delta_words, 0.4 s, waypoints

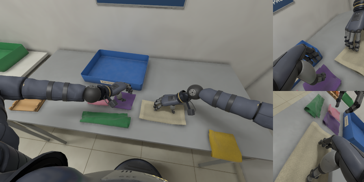R 173 614 325, -2 100 -1, -98 -1 20, 96, tips 15 -10 123, 21 103 125, 4 103 126, -13 104 122, -28 103 103. L -54 522 371, 32 94 14, -57 31 -76, 39, tips 15 -20 124, 21 -74 125, 4 -74 125, -13 -75 122, -28 -77 109. Base. Head 10 52. Camera 644, 0 79 61, 100 0 0

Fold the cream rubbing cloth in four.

R left 6 down 9 ccw 2 tipright 1t500500501i501499500m500501499r500500500l500500500 L right 0 ccw 1 close 1t500499500i500500500m500500500r500501500 B500500499 E500500
